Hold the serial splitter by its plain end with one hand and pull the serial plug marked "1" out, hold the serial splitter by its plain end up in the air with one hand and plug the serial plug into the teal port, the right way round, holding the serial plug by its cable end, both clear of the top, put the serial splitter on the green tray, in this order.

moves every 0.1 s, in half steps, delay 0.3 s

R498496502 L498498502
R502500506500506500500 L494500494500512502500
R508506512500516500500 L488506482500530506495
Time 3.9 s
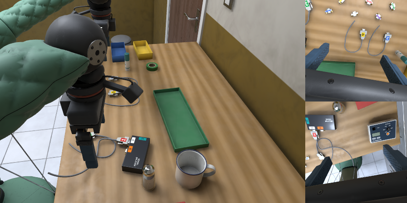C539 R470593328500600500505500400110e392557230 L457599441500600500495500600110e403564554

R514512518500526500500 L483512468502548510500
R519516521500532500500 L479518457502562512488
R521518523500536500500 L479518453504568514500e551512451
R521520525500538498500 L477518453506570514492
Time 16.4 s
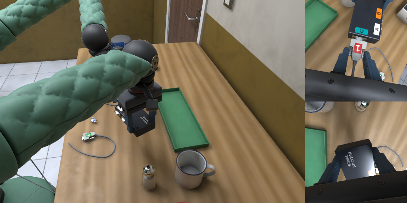C539 R492619366501600499417500444065e421549262 L474619395538576447418500442030e412556541

hold
hold
hold
L498498502500500500524
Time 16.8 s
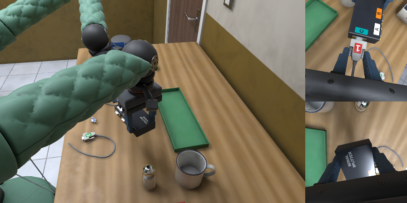C539 R492619366501600499417500444065e421549262 L474619395538576447418500442030e412556541

hold
hold
hold
L496496500
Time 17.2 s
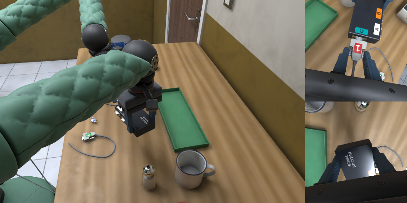C539 R492619366501600499417500444065e421549262 L474619395538576447418500442030e412556541

hold
L496486502
L492466510
L483442522
L473424533e465484527
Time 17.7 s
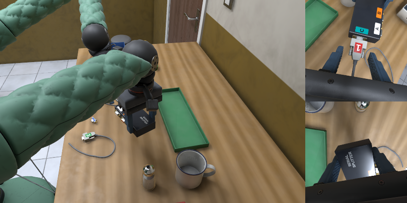C539 R492619366501600499418500443065e421549262 L474619395538576447418500442054e411556541

R506496508502502500500 L465420549e453486541
R523496523502506500500 L456428561e445496551
R545496539500512500500 L454442573e440510560
R565498554500518500500 L450452577e436518562
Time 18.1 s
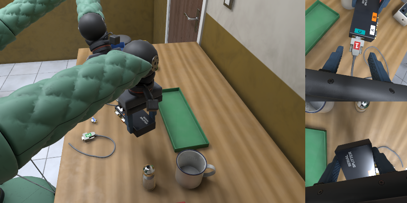C539 R492619366501600499418500443065e421549262 L472611398538576447418500442054e406553545

R578496562500520500500 L452456575e438522558
R578498562500520500500 L458468561e451522545
R578502560502520500500 L471476541
R577512556502520498500 L484488516
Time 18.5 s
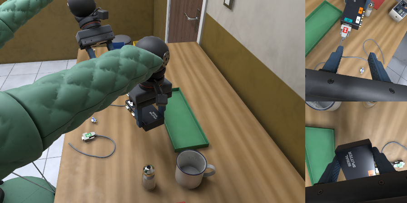C539 R501619373501600500413500450065e427548271 L462596413538576447418500442054e391553558

R573528552502520498500
R567548548502522498500e550538587
R553566539502520500500e544544575
R535576527500516500500
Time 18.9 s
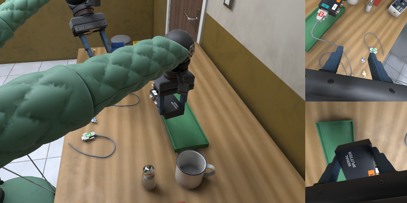C539 R517620386500600499407500464065e437550288 L456591423538576447418500442054e383555565

R522582517500512498500
R510572506 L496496498
R504548500
R500522498502500500500
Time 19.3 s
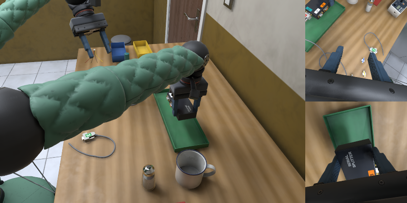C539 R529631394499600500403499476065e445556302 L456591422538576447418500442054e383555565

R498502498
hold
hold
hold
